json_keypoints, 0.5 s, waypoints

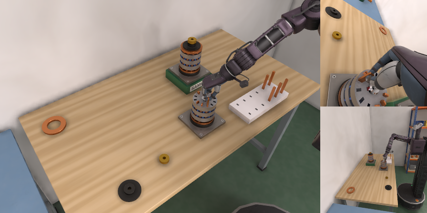R 494 91 176, 2 4 -100, 58 81 5, 0, tips 13 32 104, 14 46 105, 6 38 53, -9 36 47, -18 35 43. Base. Camera 19 681 891, 56 -42 -72, -60 -80 0
{"arm": {"points": [491.4, 86.5, 295.7, 488.6, 83.2, 175.4, 500.2, 99.5, 176.3], "thumb": [13.1, 32.0, 103.6], "index": [13.7, 45.5, 104.8], "middle": [5.6, 38.0, 53.0], "ring": [-8.6, 36.0, 46.7], "little": [-18.3, 34.9, 42.7]}, "base": [0.0, 0.0, 0.000]}

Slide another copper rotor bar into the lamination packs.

{"arm": {"points": [491.6, 86.2, 273.7, 488.7, 83.1, 153.4, 500.1, 99.6, 154.4], "thumb": [15.3, 44.0, 99.4], "index": [15.8, 33.5, 99.7], "middle": [5.6, 37.4, 53.3], "ring": [-8.7, 36.2, 46.4], "little": [-18.0, 34.9, 42.7]}, "base": [-0.6, 0.2, -0.001]}
